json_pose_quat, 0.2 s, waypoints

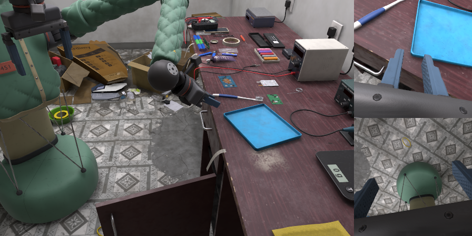R 637 -72 1022, 0 0 -100, 0 -100 0, 110. L 871 318 824, 36 72 -59, 90 -44 0, 28. Camera 1282 -319 1298, -54 60 -59, 75 67 0
{"right": {"position": [0.637, -0.072, 1.022], "rotation": [0.001, 1.000, 0.000, -0.001], "gripper": 0.110}, "left": {"position": [0.871, 0.318, 0.824], "rotation": [0.240, -0.758, -0.469, -0.385], "gripper": 0.028}}

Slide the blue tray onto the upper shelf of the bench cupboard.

{"left": {"position": [0.885, 0.344, 0.809]}}
